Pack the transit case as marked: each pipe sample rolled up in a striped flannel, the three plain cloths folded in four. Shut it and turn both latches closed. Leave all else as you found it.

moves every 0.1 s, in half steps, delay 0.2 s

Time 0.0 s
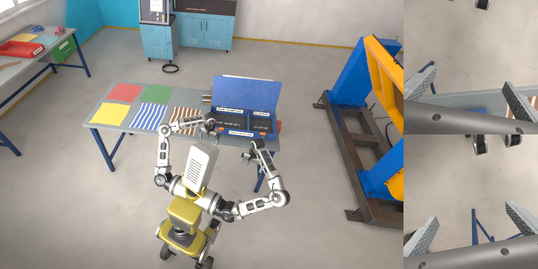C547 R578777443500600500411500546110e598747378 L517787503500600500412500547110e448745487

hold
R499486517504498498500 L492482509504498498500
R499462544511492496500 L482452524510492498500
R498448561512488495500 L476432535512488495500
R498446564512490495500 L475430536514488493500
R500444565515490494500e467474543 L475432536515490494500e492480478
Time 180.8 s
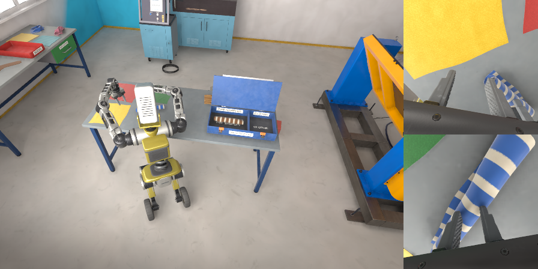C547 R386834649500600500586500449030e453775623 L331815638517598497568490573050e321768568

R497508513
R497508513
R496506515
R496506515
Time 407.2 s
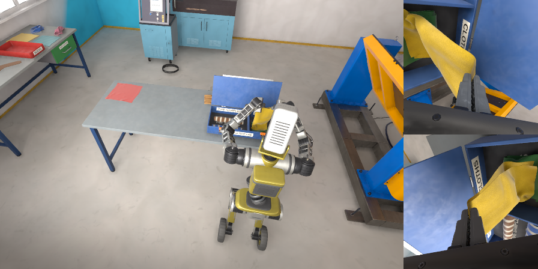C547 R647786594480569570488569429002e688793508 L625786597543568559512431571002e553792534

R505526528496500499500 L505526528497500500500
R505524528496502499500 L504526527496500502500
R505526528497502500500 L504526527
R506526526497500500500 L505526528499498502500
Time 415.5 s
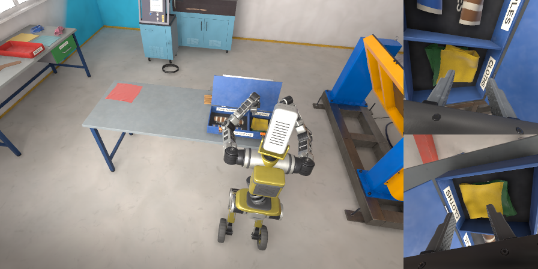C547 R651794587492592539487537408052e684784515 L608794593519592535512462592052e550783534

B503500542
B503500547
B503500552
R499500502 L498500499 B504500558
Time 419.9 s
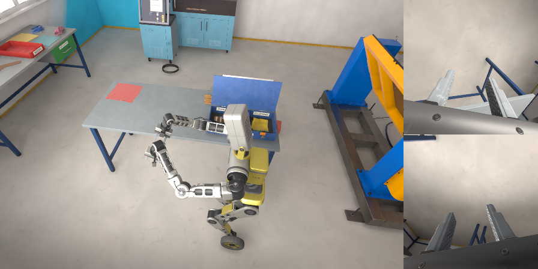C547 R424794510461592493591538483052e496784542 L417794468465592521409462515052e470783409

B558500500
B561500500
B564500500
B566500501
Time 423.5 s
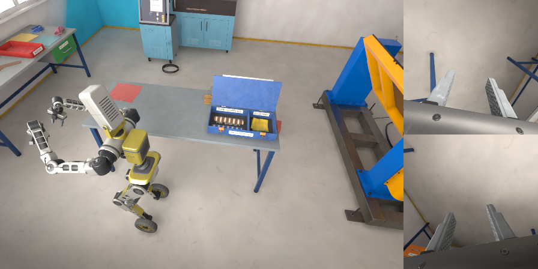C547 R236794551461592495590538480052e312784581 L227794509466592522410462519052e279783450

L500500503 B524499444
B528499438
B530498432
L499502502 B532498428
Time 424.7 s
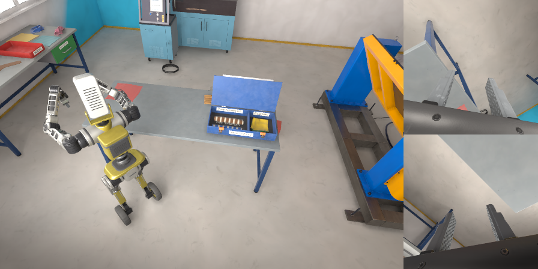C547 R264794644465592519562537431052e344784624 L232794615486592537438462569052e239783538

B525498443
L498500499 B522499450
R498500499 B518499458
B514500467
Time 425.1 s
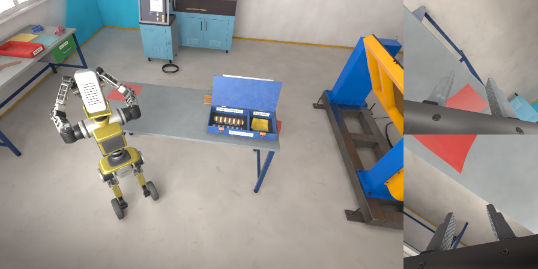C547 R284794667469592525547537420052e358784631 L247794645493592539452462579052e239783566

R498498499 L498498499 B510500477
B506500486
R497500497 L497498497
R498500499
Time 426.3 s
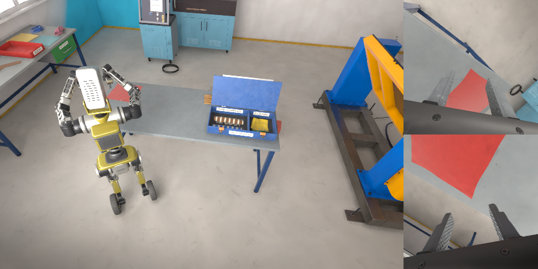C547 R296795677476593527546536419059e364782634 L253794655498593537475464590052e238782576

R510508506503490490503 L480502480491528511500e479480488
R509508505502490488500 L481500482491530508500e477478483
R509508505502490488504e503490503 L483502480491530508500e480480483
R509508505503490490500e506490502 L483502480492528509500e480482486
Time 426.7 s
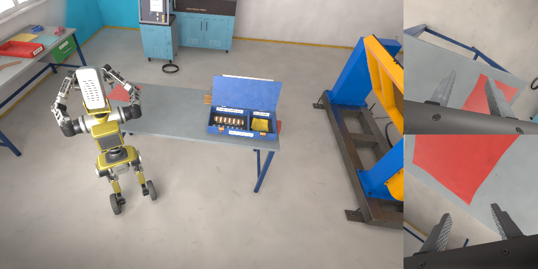C547 R298797678482594528555533423065e364781634 L248795650499595531499469595049e233778573

R510508506503490490503 L484502481492528509497e483484486
R509512505503490490500 L484500481492530509497e485478490
R509512505503490487503e498502499 L484502481491530508500e486476488
R509510508503490487500e500492500 L484500481491528508500e486480491
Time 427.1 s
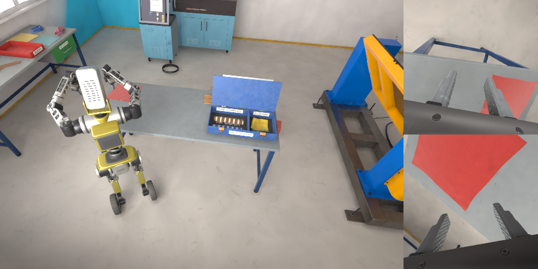C547 R300799679487595529563530429072e364780634 L245795646498597525522476594046e229774570

R508510506503490490503e499494502 L486502483491528511500e491484492
R509512508503490490500 L489502483491530511500e491478489
R509514508502490488503 L490502484492530509500e489476488
R506510508501490490500 L489500485494528508500
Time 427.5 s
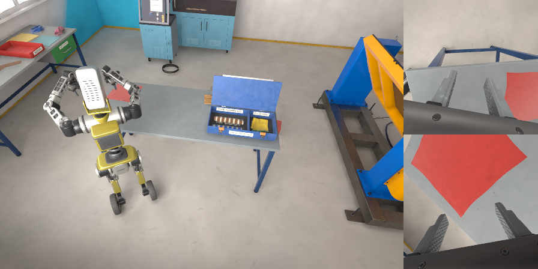C547 R302802681494595531571526435078e364780634 L242795642496598519545485588046e227770568

R505510507502490491500 L490502484492528506500
R505514507501488493500 L493504484493530505500e492494491
R505516507498486493504 L494502485495532503497e489486485
R505514507498486493500 L494502485494532500500e491490489
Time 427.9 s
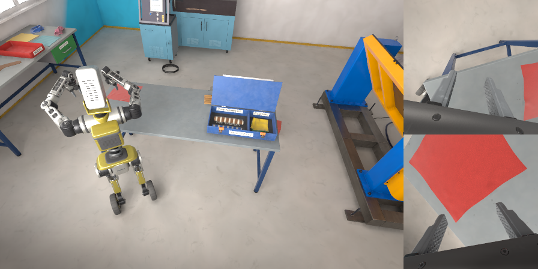C547 R304804682498595531578521441081e364779634 L239796639495599515564492576046e225767565

R505514507500486494500 L496502486496530499500
R505520507500486494500 L496506486496530502500
R505520507497486495505 L496504486496532502500
R506518505497486495500 L497504485494532500500
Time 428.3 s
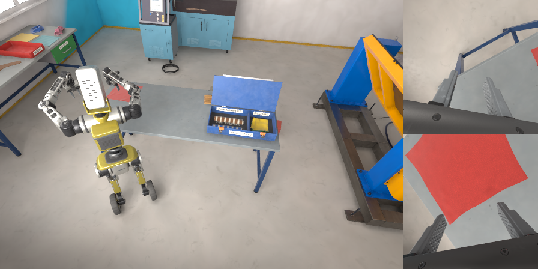C547 R305808684499595530585517450085e364780634 L238796635497599512580495559043e223766563

R505520507498486493500 L497504485494530500500e494492492
R505522507498488493500 L499504486494530500500
R505522507500488494504 L500504484496532499500
R505522507500486494500 L501506483496532502500e494496492
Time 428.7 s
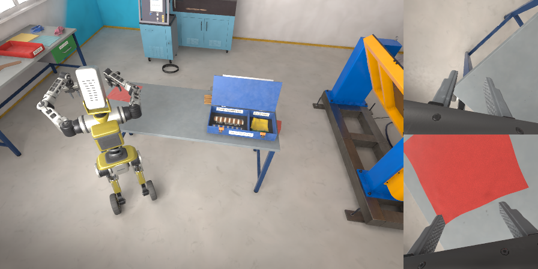C547 R306812685501596528591511459090e364781634 L238797632499600509592498538043e221765561

R505522507498486493500 L502506486496530502497e493486486
R505522507497486495500 L502506486494530500497
R505522507498486496504 L502506486494532500500
R506524508500486494500 L504506485494532500500
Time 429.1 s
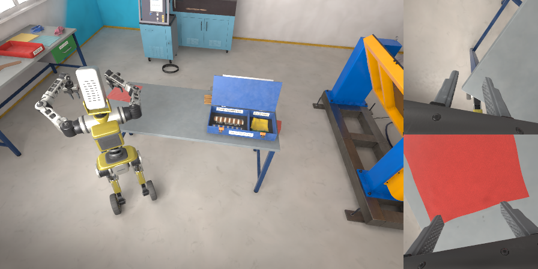C547 R307817687502596527595507469094e364782634 L238799629500600505599499515040e220764559

R505526507498486493500 L504506485496530502500
R503526505498486493500 L504506485496530502500e495494490
R503524505500488494500 L505506488494530500500e498484493
R503514505500494497500 L504502493497518500500
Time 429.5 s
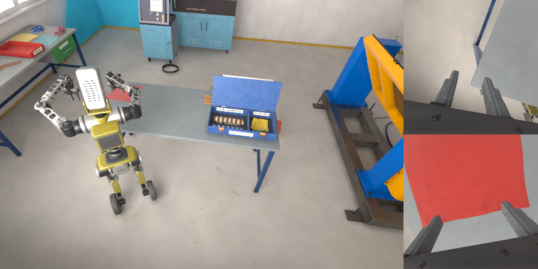C547 R308823688504597526598502479098e364784633 L239800625500600502600500490040e219764558

R500506503498498499503
hold
hold
hold
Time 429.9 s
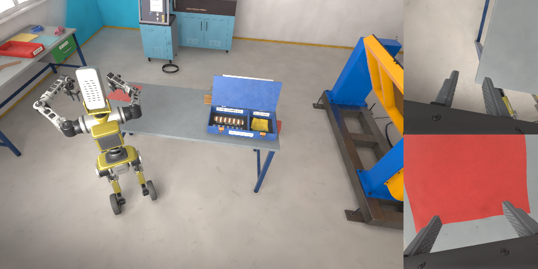C547 R308825689505597525598500483101e363784633 L240800624500600500598500482040e219762557

hold
R498516499
R496532499
R496538499
R496536499502500501500
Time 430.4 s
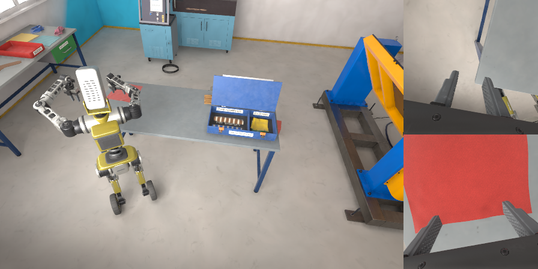C547 R308828689505597525598500482101e363786633 L240800625500600500598500483040e219762557

R497538497
R498538499
R500538500
R499534502
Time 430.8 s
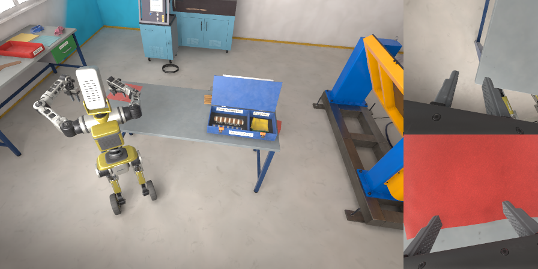C547 R307837688504597526598500482101e363790632 L240800625500600500598500483040e219762557

R500522500
hold
hold
hold
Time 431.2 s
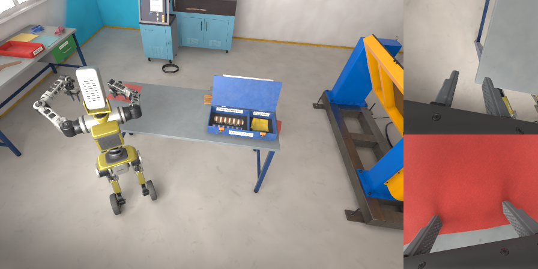C547 R307842689504597526598500482101e363792631 L240800625500600500598500483040e219762557

R500500500
hold
R500502500
hold
R500502497
R498502493500500500497
R497504485
R497504479
R496506471
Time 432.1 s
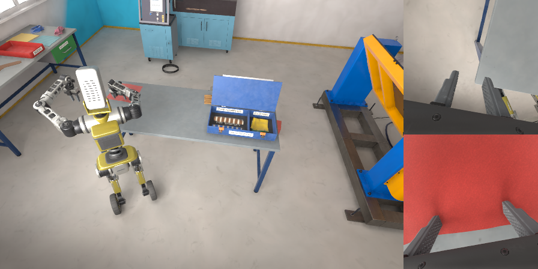C547 R307842687504597526598500483098e363792631 L240800625500600500598500483040e219762557

R494508461
R493512455
R493514455500500500503
R492516454
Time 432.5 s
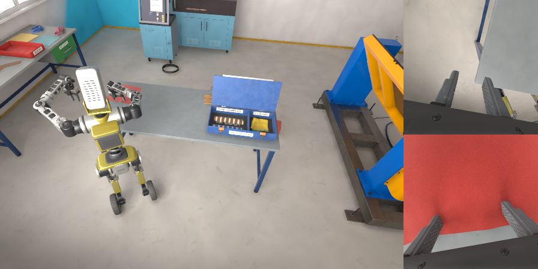C547 R306842680504596526598500483098e367795631 L240800624500600500598500483040e219762557

R493518452
R493518452496500502497
R494520451
R494520451
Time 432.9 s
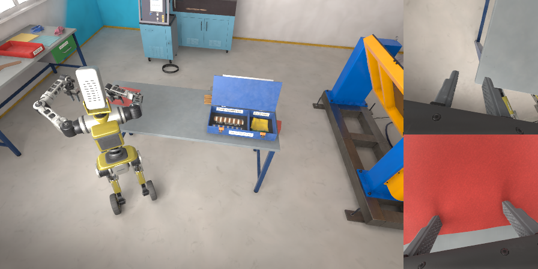C547 R304842671505596527599500483101e369797631 L240800624500600500598500483040e219762557

R493520452
R492520451
R493520450
R493520450497500500503
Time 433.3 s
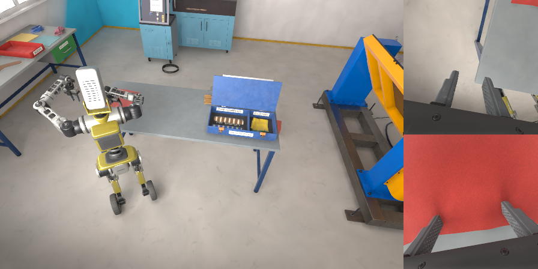C547 R303842661505596527599500483098e370799630 L240800624500600500598500483040e219762557

R493520450
R493520450
R493520450
R493520450
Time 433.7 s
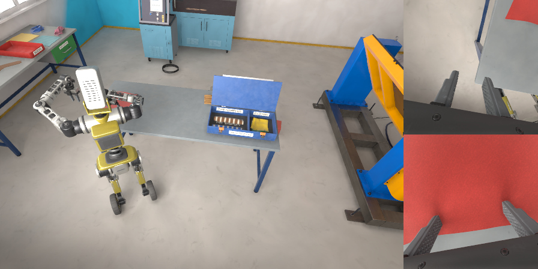C547 R301842651505596527599500483101e369802629 L240800624500600500598500483040e219762557

R494520451
R494520451
R493520450
R493520450
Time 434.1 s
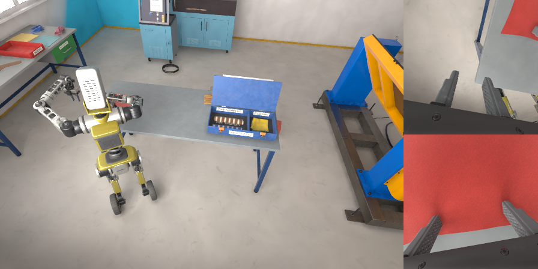C547 R299842641505596527598500483101e367804628 L240800624500600500598500483040e219762557

R493520450
R493520450
R493520450
R495518454
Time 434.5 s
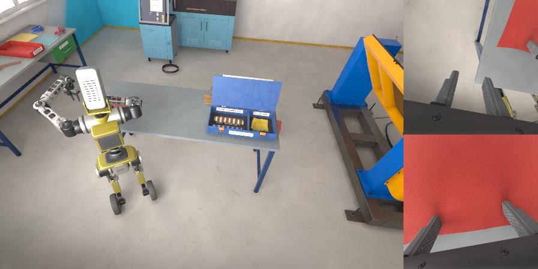C547 R298842631505596527599500483101e364806626 L240800624500600500598500483040e219762557

R495518462
R496518471
R497516476
R499514483
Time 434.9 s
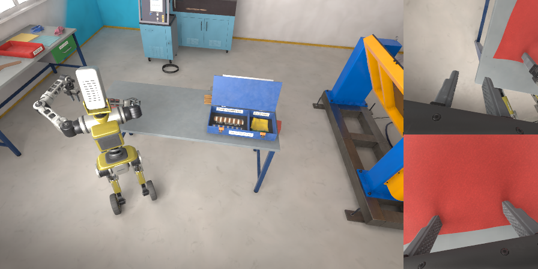C547 R296842623505596527598500483101e361808624 L240800624500600500598500483040e219762557

hold
hold
hold
R502484501497500500497e502476513
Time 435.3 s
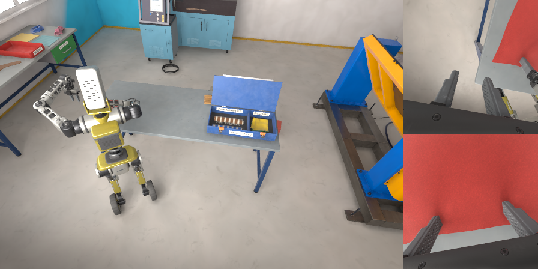C547 R296842620505596526598500483101e361808624 L240800624500600500598500483040e219762557

R503456505494500500490e501446527
R503442518496502502500e507434532
R504444529494500500493e511430530
R508448546493500502500e522426529
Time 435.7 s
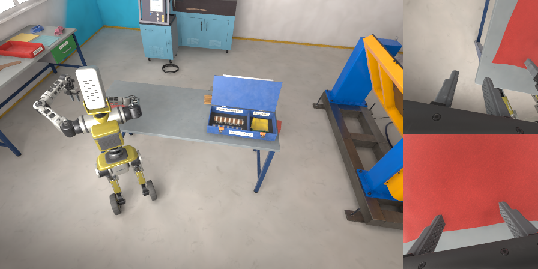C547 R297834622504597524598500482091e361799629 L240800624500600500598500483040e219762557

R509452557493500502492e528424526
R511456564494500500500e530430520
R513462568494500500493e530436515
R513470568494500500500e531440510
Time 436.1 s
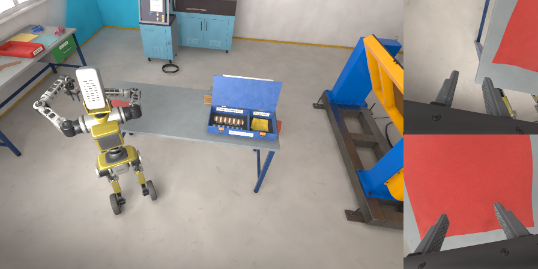C547 R299823634504598519598500483076e366783634 L240800625500600500598500483040e219762557

R511476564493500502493e519460506 L507502501
R510482563493500502500e516476503 L537508500
R512486563493500502493e512486502 L568514500498500499500
R514486564494500500500e504492501 L581516500
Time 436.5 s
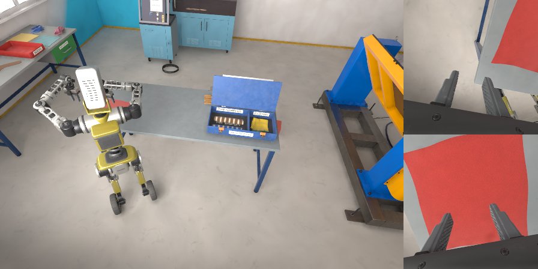C547 R301818648503599514598500483062e371773636 L243801625500600500598500483040e219763558

R513486566494500500493e497496500 L582520499
R511490567493500502500 L582522496
R513492568493500502493 L579524496
R516494571496500502500 L578526495
